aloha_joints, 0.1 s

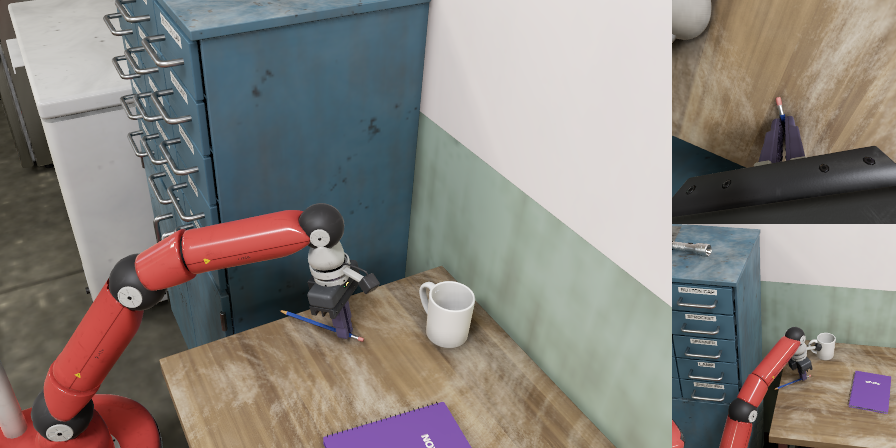R joints 14 27 -17 49 3 94 24, 571 -241 16, 13 -16 -98, -79 -61 0, 6. Torso joints 110. Camera 168 -1013 897, 36 72 -59, 90 -44 1
[0.247, 0.464, -0.301, 0.857, 0.055, 1.646, 0.417, 0.05, 0.110]

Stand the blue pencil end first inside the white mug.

[0.260, 0.486, -0.299, 0.784, 0.062, 1.696, 0.413, 0.00, 0.110]
